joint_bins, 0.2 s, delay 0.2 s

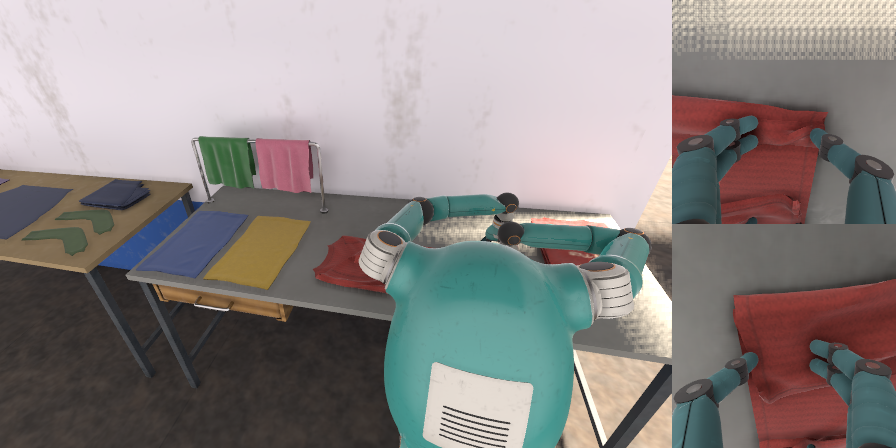R joints 89 52 -69 133 78 -92 9, 336 -93 823, 0 0 -100, 0 100 0, 57, tips 0 -37 145, 12 36 146, -12 36 146. L joints 103 16 -70 67 -101 90 -17, 510 -94 825, -1 0 -100, 2 -100 0, 57, tips 0 38 145, 12 -36 147, -12 -37 146. Torso joints 414. Base. Camera -616 107 1683, 78 28 -55, 30 -95 -6

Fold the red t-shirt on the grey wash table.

128 128 128 128 127 128 128 116 128 128 128 128 128 128 128 128 128 128 128 128 127 128 127 128 117 128 128 128 128 128 128 128 128 129 128 128 128 128
